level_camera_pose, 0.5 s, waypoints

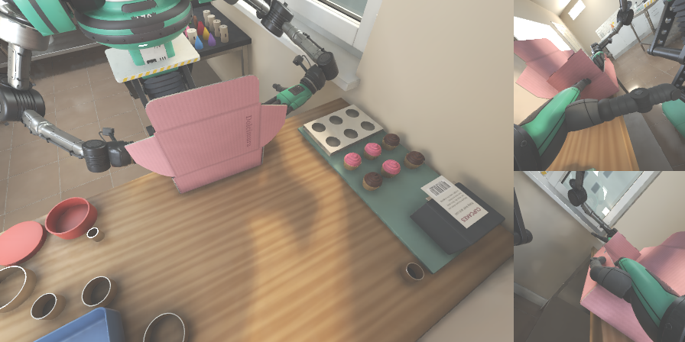R -223 535 458, 52 83 22, 72 -56 41, 0, tips 49 81 75, 19 30 87, 5 32 84, -9 28 86, -40 123 85. L 60 513 571, -31 93 -21, 77 37 52, 96, tips 120 -1 49, 27 -143 97, 5 -155 100, -17 -145 97, -39 -123 85. Base. Camera 1397, 0 81 59, 100 0 0
R444634365552583522572444541000t500500500i500500500m500500500r500500500l500500500 L515628393469593479577537552096t500500500i500500500m500500500r500500500l500500500 B500500500

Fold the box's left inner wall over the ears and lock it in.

R444638365552582525571443540000t499501500i500499498m500498498r500498497l501500500 L510617385467593482582538543096t500501501i500499499m498507508l501500499
